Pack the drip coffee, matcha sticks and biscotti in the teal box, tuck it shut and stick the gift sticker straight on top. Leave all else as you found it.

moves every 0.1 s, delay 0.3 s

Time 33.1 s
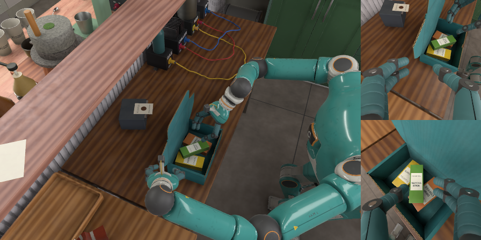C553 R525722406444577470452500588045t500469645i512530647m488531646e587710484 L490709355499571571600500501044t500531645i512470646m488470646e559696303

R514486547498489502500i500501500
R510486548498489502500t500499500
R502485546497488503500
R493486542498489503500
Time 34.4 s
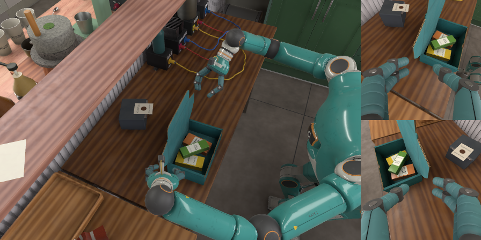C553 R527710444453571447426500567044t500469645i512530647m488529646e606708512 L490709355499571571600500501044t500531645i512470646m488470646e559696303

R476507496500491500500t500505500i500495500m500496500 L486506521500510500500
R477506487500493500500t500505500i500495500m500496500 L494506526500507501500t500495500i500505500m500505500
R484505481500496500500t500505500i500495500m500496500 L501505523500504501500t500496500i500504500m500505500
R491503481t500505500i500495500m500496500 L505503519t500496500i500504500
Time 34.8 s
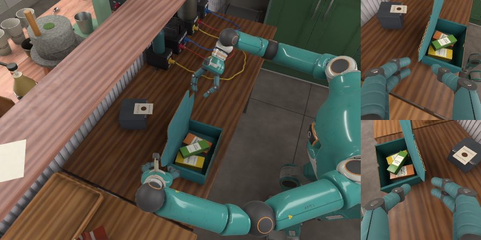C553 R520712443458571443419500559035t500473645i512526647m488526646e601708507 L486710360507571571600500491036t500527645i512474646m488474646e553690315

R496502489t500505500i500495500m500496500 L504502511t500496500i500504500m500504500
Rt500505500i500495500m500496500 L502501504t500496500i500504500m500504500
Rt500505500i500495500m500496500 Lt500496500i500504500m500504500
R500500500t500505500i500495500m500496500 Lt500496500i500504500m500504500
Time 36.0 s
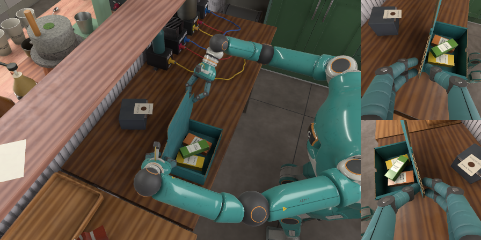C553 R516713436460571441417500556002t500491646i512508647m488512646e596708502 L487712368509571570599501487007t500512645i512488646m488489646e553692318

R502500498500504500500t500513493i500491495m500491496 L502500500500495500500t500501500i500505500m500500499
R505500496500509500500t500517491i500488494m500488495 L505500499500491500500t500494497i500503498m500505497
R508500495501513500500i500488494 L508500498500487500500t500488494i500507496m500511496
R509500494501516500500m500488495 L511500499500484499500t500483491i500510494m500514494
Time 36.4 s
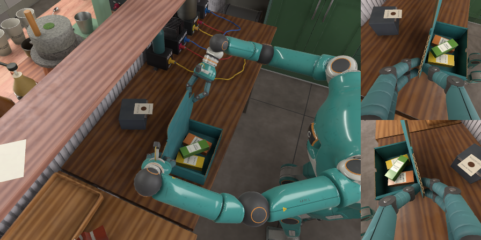C553 R516713436459571442419500558000t500493645i512507647m488511646e597708502 L487712368506571570600501490001t500511646i512494647m488490647e553694316

R509500492500517500500 L512500500500483499500t500485492m500515494
R508500491500518501500 L512500502500483500500t500485493e516515473
R507500489500518501500 L513501504501483500500i500509496e515513476
R506500487499517500500 L513501505501482500500t500486494e515510478
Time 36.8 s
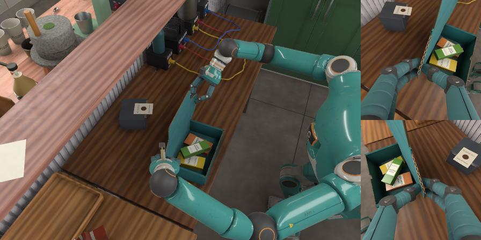C553 R519713434447571453433500575000t500494644i512506646m488511646e599709504 L491712367491571570599500513000t500508644i512495645m488491646e559701303

R505500486499517500500 L513501507501482500500
R504501485500518500500t500513493i500486493 L512502509501483500500t500487494i500512495
R503501484500518500500 L512503510501483500500
R502502483500517500500e485496480 L511503510500483500500
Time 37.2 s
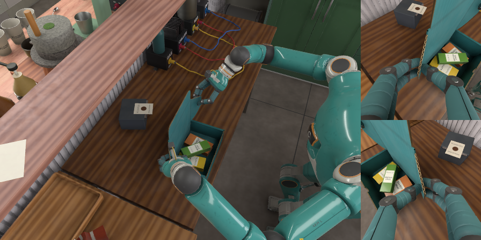C553 R522713431436571469456500590000t500495644i512508647m488510646e597709502 L495711368472571565592501539000t500507644i512493646m488492646e566705293

R501503483500517501500i500483492m500491496e484495478 L511504511500483500500i500514493m500511495
R500503483500517501500 L510505513501483500500
R498503482500517501500 L509505514501483500500t500486493i500515493m500509496
R497504481501515501500i500483493m500493498 L508505515500485500500
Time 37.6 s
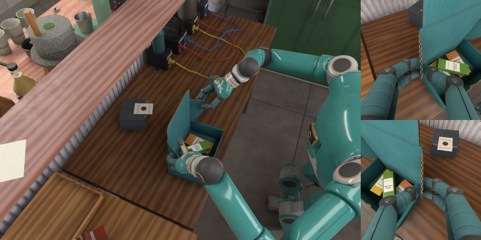C553 R523713426430570487481499598000t500494644i512510647m488508645e591707494 L500711371455570556579501561000t500508645i512492646m488494645e570705288

R497504484501511501500 L507505514500488500500i500514495m500508497
R497504487500507500500 L505506512500492500500
R497504491500503499500 L503505509
L501505507500501499500
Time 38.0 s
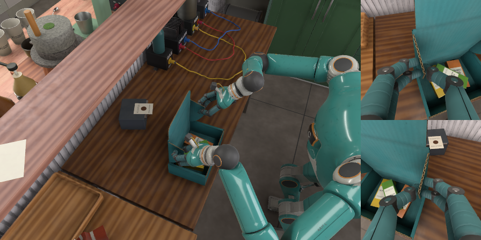C553 R523713420427568504504499600000t500494645i512512647m488507645e585706483 L503712375443568545562501578000t500508645i512489646m488495645e568705290

Rm500495498
L500505505
R500504495 L501506504
R506510492501497501500 L508511502500503501500
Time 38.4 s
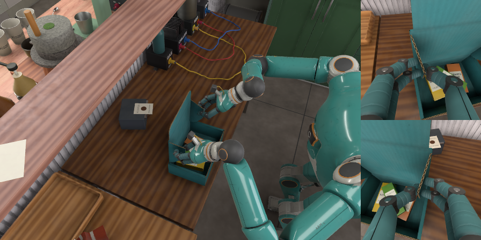C553 R523713419427568508510499600000t500494645i512513647m488507645e584706480 L504712376440568543559501581000t500507645i512488647m488495645e568705290

R512516488502497502500 L515517499500505502500
R515520487503494503500 L518522497501508504500
R514523489504490504500e508513510 L515524496501511505500
R513525492504487504500e511513517 L513525496501513505500t500487493i500520493m500507497
R511525495505485504500t500513493i500477491m500496498 L510525497500514505500
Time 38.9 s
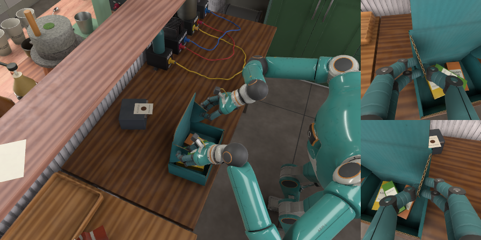C553 R527716417424565508509498600000t500494645i512514647m488507645e585710480 L508714374438565545561503580000t500507645i512486647m488494646e573707284

R509524498505483503500 L507524496499516504500
R507520500505483502500 L505520496499516504500
R505515500504486500500 L503515497499514503500
R503511499503489499500 L501511499499510502500
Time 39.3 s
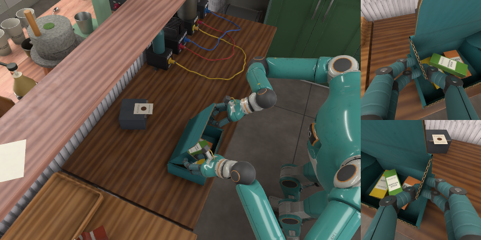C553 R533724416418557500494492600001t500494645i512516648m488507645e590715489 L513723371440558555572508569001t500507645i512484648m488494646e584709275

R501506498 L500506501t500487493i500522491
Rm500498500 L500505502499504499500
hold
hold
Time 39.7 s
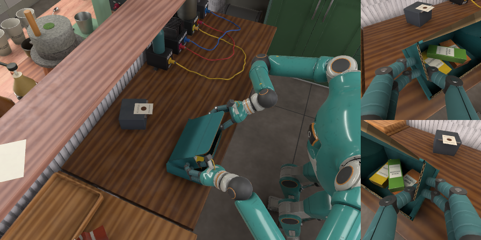C553 R535728417417555490480488597001t500493645i512516648m488507644e594716495 L514727369445555563580513558002t500508645i512484648m488494646e588708272

L500504502t500490495i500517494m500505498
Rt500512494i500477491m500501500 L500504501499502499500t500497498i500506498m500502499
Rt500511495i500478492m500502501 L499504500t500501500i500499500m500499500
Rt500510495i500479492m500503501 L498504499t500502500i500498500m500498500
Rt500509496i500480493m500496498 L498503498t500503500i500497500m500497500
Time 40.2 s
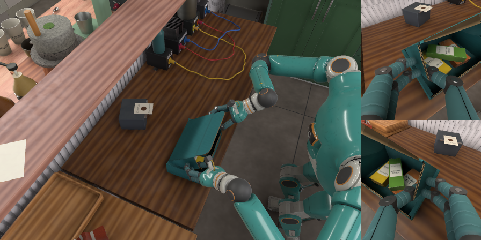C553 R535728417417555490480488597001t500493645i512516648m488507645e594716495 L514727369446555564581513557002t500508645i512484648m488494646e588708272

L498501497t500504500i500496500m500496500
Rt500509496m500496498 L503494495499503500500t500511500i500491499m500488500
Rm500499499 L509486493498506500500t500510500i500493499
L515479490498510500500i500499499
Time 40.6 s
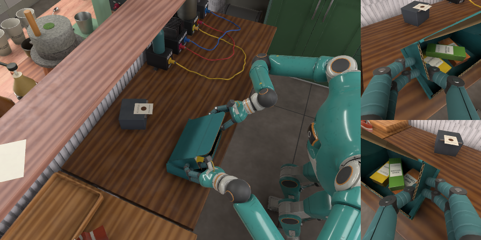C553 R535728417417555489479488597002t500492646i512515648m488506645e594716495 L514728369448556564582512556008t500511645i512481648m488491646e588707271

Ri500482493 L517477489497512500500i500503500
L515480490497508498500i500504500
Rt500509496m500500501 L512485493497500494500
L510489497497492491500
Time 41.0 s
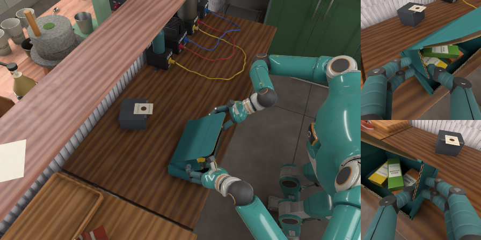C553 R535728416417555489478488597001t500492646i512514648m488506644e594716495 L519721365454558568587514547026t500521645i512475647m488480646e592699268

L509491501498487490500
L509493504499484490500
L510495506499484490500
L509497508500484490500
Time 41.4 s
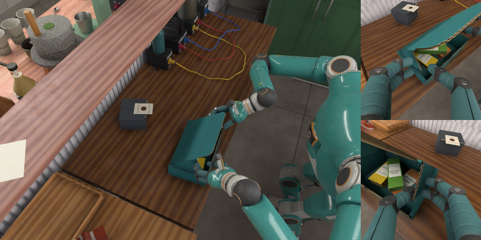C553 R535728416417555489478488597001t500492646i512514648m488506645e594716495 L524715363458565564587508549025t500522645i512479647m488480646e593689267

L509498509501483490500
L509498510502483490500
L509498510503484490500
L509498509504484490500
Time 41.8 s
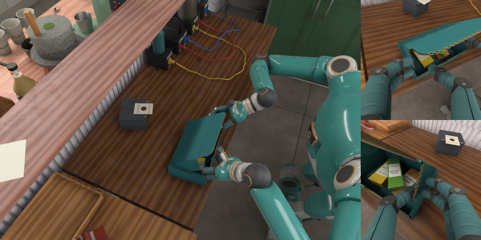C553 R535728416417555489478488597001t500492646i512514648m488506645e594716495 L528713366454571553573496568025t500522645i512479647m488480646e588687270

L510498508505484490500
L510497507507485490500
L510495507508485490500
L510494506509486490500
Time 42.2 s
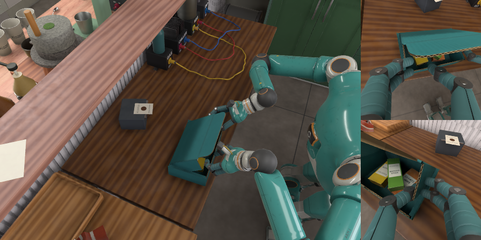C553 R535728416417555489478488597001t500492646i512514648m488506645e594716495 L532712370453576546553482583025t500522645i512479647m488480646e581689275

L510494506509487490500
L509494504510488490500
L508492504511489490500
L506492504512489489500
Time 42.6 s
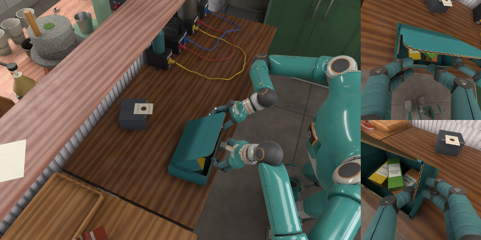C553 R535728416417555488478488597001t500492646i512514648m488506645e594716495 L537710373455577545530466589025t500522645i512479647m488480646e578690277

L505492505512490489500
L505492505513491488500
L504491505513492488500
L502491504513493488500
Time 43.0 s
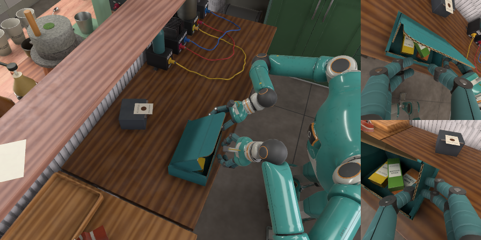C553 R535728416417555488478488597001t500492646i512514648m488506645e594716495 L540707375459575551509448585025t500522645i512479647m488480646e579690277

L501491504513494488500
L499492504513494488500
L498492505513494488500
L497492505513495487500
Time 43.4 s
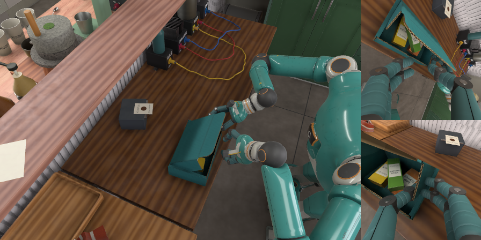C553 R535728416417555488478488597001t500492646i512514648m488506645e594716495 L542703377465571561489432573025t500522645i512479647m488480646e581692275

L497493504513496487500
L495493504513496487500
L495493504513496486500
L494494504513497486500
